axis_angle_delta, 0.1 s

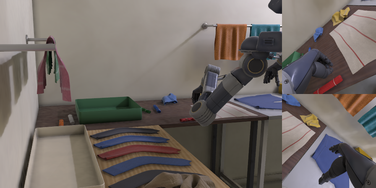R 346 -344 173, 0 0 -100, 95 -32 0, 96, tips 15 -12 123, 21 106 124, 4 106 125, -13 107 122, -28 104 102. L 455 122 68, 0 0 -100, -95 30 0, 3, tips 15 -39 124, 21 -56 127, 4 -56 126, -13 -58 122, -29 -59 110. Base. Camera -771 1371 468, 81 -55 -19, -56 -83 0

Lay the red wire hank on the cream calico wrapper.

right position: 0.0 0.0 0.0
left position: -0.1 1.0 -0.2; rotation: 0.08 0.10 0.99 0.5; gripper: 4.6; thumb: 0.0 2.5 0.1; index: 0.0 -2.1 -0.1; middle: 0.0 -2.0 0.0; ring: 0.0 -1.9 0.0; little: 0.1 -1.9 -0.1
